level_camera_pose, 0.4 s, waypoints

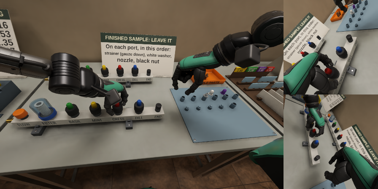R 148 237 282, 0 100 0, -81 0 59, 13, tips 15 27 124, 15 66 126, 7 43 74, -10 40 66, -22 39 59. L -76 323 264, 1 100 -1, -50 0 -87, 44, tips 15 -17 124, 23 -76 125, 6 -76 125, -10 -40 66, -21 -39 60. Base. Head -19 36. Camera 408, 3 69 72, 100 -5 0
R537559320500600500419500559013t500500500i500500500m500500500r500500500l500500500 L481581316501600499450500413044t500500500i500500500m500500500r500500500l500500500 B500500500 E500500

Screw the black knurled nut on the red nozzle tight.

L481581317502600499523499403044t500501500i500499500m500501500
